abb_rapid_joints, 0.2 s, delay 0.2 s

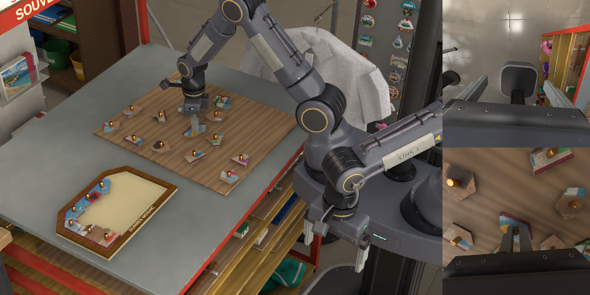R joints 74 23 -15 102 8 36 -36, 89 -614 31, 0 -1 -100, -84 -55 0, 10. L joints -30 28 -4 92 -17 70 34, 441 66 236, 0 0 -100, 0 -100 0, 110. Torso joints 528. Base. Camera 1308 476 1281, -60 -49 -63, -62 78 -1
T_ROB_R: MoveAbsJ [74.1,23.2,-15.1,101.7,8.4,35.6,-36.1], vmax, fine, tool0;
T_ROB_R: g_MoveTo 10.5;
T_ROB_L: MoveAbsJ [-29.8,27.8,-3.6,92.5,-17.3,69.9,33.9], vmax, fine, tool0;
T_ROB_L: g_MoveTo 110.0;
Set_torso [528.3];
Set_base [0.0,0.0,0.0];

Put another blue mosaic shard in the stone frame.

T_ROB_R: MoveAbsJ [69.0,18.4,-17.3,100.5,5.3,41.5,-28.8], vmax, fine, tool0;
T_ROB_R: g_MoveTo 0.0;
